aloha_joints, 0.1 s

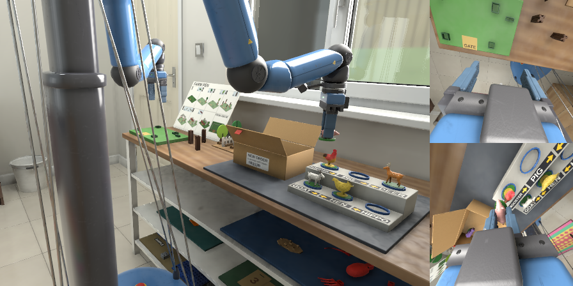R joints 10 16 89 1 -105 37, 523 -294 175, 0 1 -100, -73 -68 -1, 22. L joints 41 2 113 0 -115 -41, 346 450 210, 0 0 -100, 0 -100 0, 94. Torso joints 768. Base. Camera -309 -744 372, 62 74 -26, 77 -64 3
[0.724, 0.038, 1.977, 0.002, -2.010, -0.723, 1.00, 0.181, 0.273, 1.557, 0.011, -1.833, 0.645, 0.23, 0.768, 0.000, 0.000, 0.000]

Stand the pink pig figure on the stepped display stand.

[0.723, 0.038, 1.976, 0.001, -2.010, -0.722, 1.00, 0.302, 0.301, 1.514, 0.006, -1.821, 0.889, 0.21, 0.768, 0.000, 0.000, 0.000]
